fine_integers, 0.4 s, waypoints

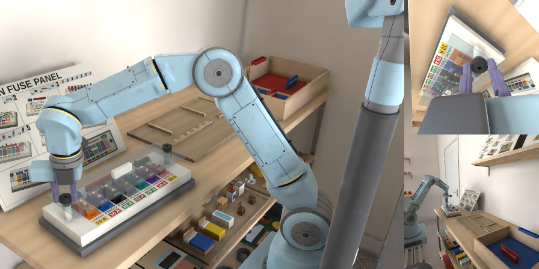R 496 319 112, 0 -1 -100, 71 71 0, 26. Base. Camera -158 765 677, 50 -73 -47, -81 -59 5
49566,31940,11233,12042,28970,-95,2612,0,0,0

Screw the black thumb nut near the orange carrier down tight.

49209,32916,11225,23031,21345,48,0,2,4,0
